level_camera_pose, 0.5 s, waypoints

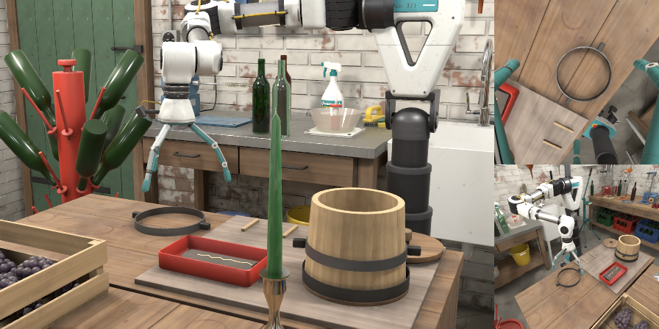R -169 364 1344, -3 100 -3, 44 5 90, 175, tips 0 -121 184, 105 60 183, -106 61 183. Base. Camera 1270, 0 23 97, 100 0 0
R458591586497600497544505590175t500500500i500500500m500500500 B500500500

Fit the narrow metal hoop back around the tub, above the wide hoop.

R453598590498600499543502590175t500499499i502501499
